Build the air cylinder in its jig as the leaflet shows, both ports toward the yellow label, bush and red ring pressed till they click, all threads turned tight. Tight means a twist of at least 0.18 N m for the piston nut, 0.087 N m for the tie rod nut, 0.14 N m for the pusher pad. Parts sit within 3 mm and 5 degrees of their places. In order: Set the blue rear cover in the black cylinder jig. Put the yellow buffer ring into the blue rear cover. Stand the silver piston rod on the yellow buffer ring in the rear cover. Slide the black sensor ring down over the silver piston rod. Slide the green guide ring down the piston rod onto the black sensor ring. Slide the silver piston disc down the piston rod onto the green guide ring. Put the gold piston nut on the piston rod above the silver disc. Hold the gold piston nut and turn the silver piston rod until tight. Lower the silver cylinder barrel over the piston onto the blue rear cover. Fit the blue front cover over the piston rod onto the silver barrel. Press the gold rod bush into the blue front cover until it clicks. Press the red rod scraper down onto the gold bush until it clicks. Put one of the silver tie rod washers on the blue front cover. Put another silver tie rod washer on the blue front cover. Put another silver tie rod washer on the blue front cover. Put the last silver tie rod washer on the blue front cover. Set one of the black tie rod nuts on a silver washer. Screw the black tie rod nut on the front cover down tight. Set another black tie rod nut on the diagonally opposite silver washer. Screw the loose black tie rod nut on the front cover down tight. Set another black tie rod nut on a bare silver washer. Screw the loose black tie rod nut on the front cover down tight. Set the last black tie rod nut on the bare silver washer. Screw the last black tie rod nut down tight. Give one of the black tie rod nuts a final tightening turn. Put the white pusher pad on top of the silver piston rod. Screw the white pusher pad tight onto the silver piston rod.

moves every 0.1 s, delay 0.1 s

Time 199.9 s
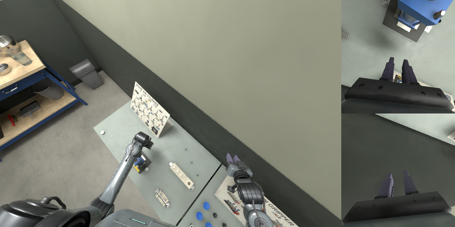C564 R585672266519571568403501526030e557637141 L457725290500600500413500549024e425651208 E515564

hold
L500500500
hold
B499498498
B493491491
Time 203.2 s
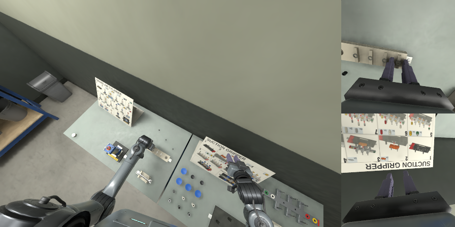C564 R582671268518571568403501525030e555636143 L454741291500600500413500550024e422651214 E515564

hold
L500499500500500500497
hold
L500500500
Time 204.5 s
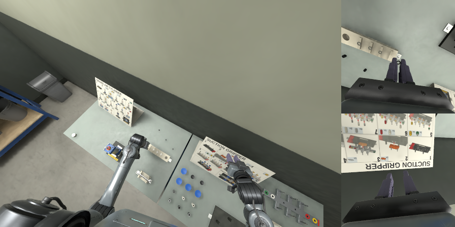C563 R582671268518571568403501525030e555636143 L445725290501600501403500523011e425650204 E515564

L462471496503466500500
L462473497504467501500
L462475497504467502500
L461476496505467503500
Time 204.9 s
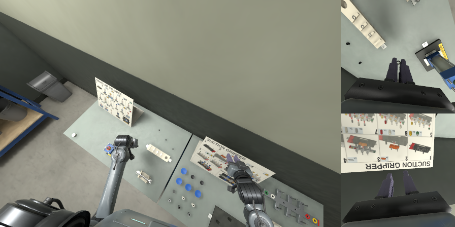C564 R582671268518571568403501525030e555636143 L428712289499600507404501473011e428647195 E515564

L462477496505467504500
L461478496505468505500
L461479497505468505500
L461480496504467505500
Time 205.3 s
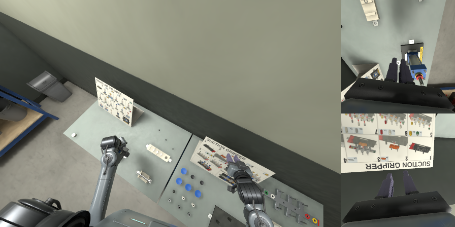C564 R582671268518571568403501525030e555636143 L411702287489599511429500429011e421645191 E515564

L461481495502467505500
L461483494501468504500
L462486494500468502500
L465490494500468496500
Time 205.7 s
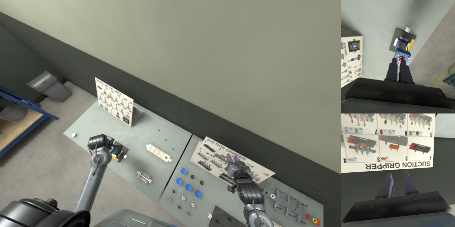C563 R582671268518571568403500525030e555636143 L394693284477597507472500404011e405642192 E515564

L468494495500470490500
L477503496501476486500
L484511498502482484500
L493522498501490489500
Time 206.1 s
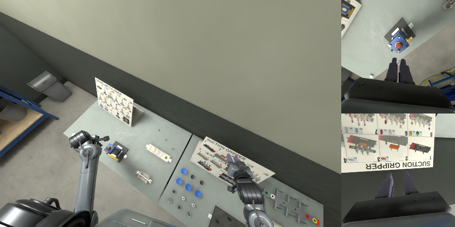C564 R582671268518571568403501525030e555636143 L380691282489599499516501401011e414647200 E515564

L498529499500496495500
L500529499
L501524500
L501513500
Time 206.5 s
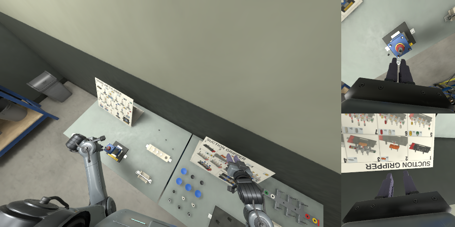C564 R582671268518571568403501525030e555636143 L378702282501600500527500404011e426651210 E515564

L500504500
hold
hold
L501503500
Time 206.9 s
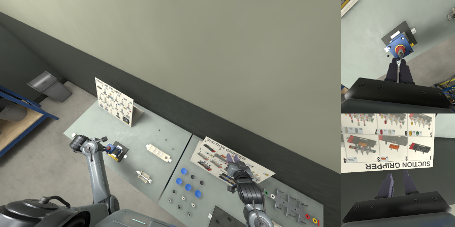C563 R582671268518571568403501525030e555636143 L378705282500600500526500404011e428651211 E515564

L501506500
L501507500
L500507500
L499506501
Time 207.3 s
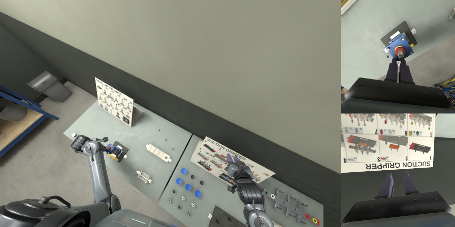C563 R582671268518571568403501525030e555636143 L379707282500600500526500403011e430651211 E515564

L500505501
L500503500
hold
hold
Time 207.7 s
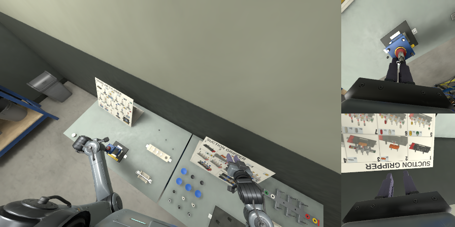C563 R582671268518571568403501525030e555636143 L378709282500600500526500404011e431651213 E515564

hold
hold
L500500500500500500505
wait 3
L500499500
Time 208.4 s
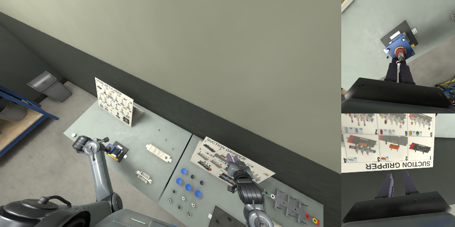C563 R582671268518571568403501525030e555636143 L378709282500600500526500403016e431651213 E515564

L500490500
L500480500
L499472500
L500467500500500501508
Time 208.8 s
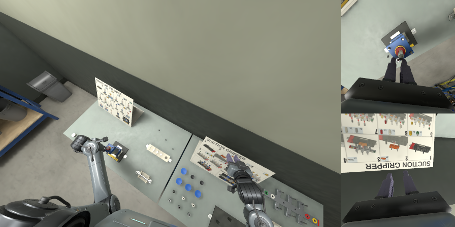C563 R582671268518571568403501525030e555636143 L378705282500600500526500403016e428651210 E515564

L503468500499503504500
L507474500498507507500
L514485501498515513500
L523494502498522516500
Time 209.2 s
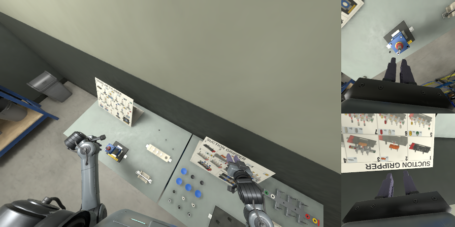C563 R582671268518571568403501525030e555636143 L380692282493600499521500402019e416648202 E515564

L533504502500528511500
L539510504501532504500
L544514505500534499500
L544517505499534497500
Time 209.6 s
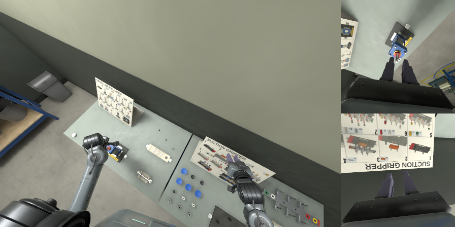C564 R582671268518571568403501525030e555636143 L393692283477597505481500402024e403642192 E515564

L543519504498534495500
L544520503497534495500
L544521503496533495500
L543522502495533495500
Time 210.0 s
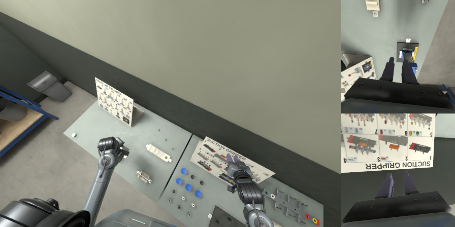C564 R583671268518571568403501525030e555636143 L413700285487599511434500425024e415644189 E515564

L543524502495533496500
L543525501495533497500
L542526501495533498500
L542527501496533499500
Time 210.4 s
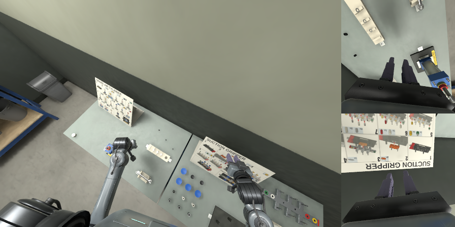C564 R582671268518571568403501525030e555636143 L431711286497600507406500467024e423646192 E515564

L541529502497533499500
L541531502497533500500
L541534502498532500500
L536536502499530500500
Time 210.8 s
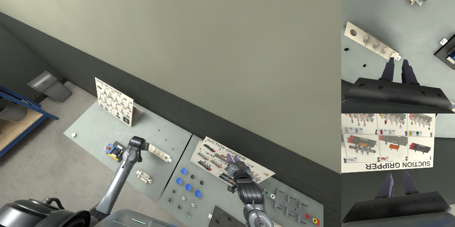C564 R582671268518571568403501525030e555636143 L450724286500600501402500518024e422649202 E515564

L526535501499521500500
L515533501499512499500
L506533500500505499500
L501533499
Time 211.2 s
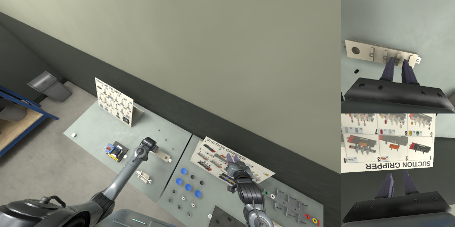C563 R582671268518571568403501525030e555636143 L462740287500600499413500549024e422651213 E515564

L500500500500500500500
hold
hold
hold
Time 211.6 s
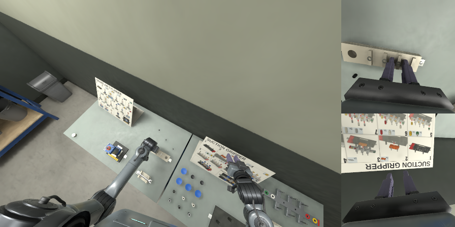C564 R582671268518571568403501525030e555636143 L462742287500600499413500550024e423651215 E515564

hold
L501497501
L500495500501500500485
hold
L499499499
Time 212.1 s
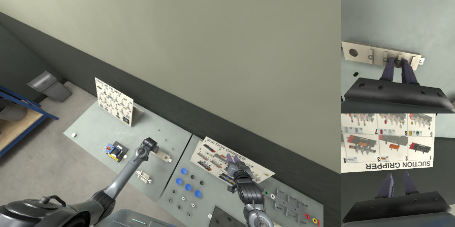C563 R582671268518571568403501525030e555636143 L463741287500600500413500550024e422651214 E515564

hold
hold
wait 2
L500500501500500500497
hold
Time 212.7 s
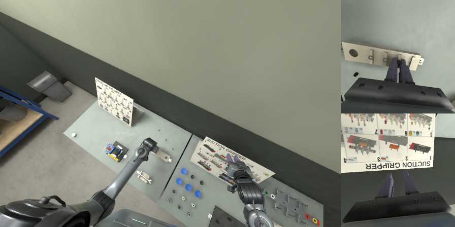C563 R582671268518571568403501525030e555636143 L462741287500600500413500550011e422651214 E515564

hold
hold
R500498500 L500498499
R500492500e500492500 L500492500e501492500
R500484500e499483500 L500484500e501483500
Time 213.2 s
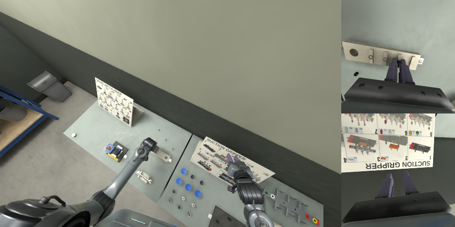C563 R582670268518571568403501525030e555636143 L462740287500600500413500550011e422651214 E515564

R500477500e500478500 L500477500e500478500
R500474500e503479500 L500474500e499478498
R500476500e502480500 L500476500e500479499
R500479500e501480500 L501479500e500480500
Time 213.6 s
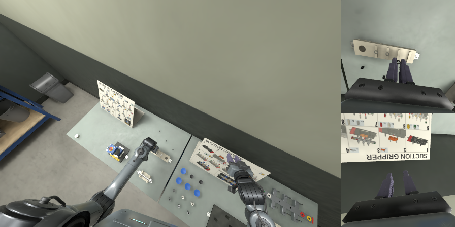C564 R586669266518571568403501525030e559637141 L466739286500600500414500550011e425652212 E515564

R500481500e500480500 L500481500e500480501
R500482500e499480500 L500483500e500480501
R500487500e496481500 L500487500e501481503
Re497489500
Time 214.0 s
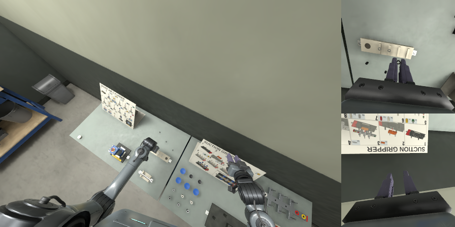C563 R582667267519571568404501527030e553634142 L462737288500600500414500552011e420649215 E515564

hold
R500500500
hold
hold
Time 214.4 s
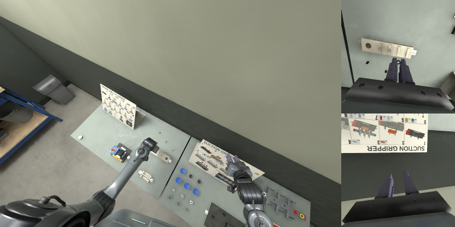C564 R586672267519571568403501526030e557637142 L466742287500600500414500551011e425652214 E515564

L494491500500498500500
L487481501500496500500
L474475502500493500500
L463473503500489500500
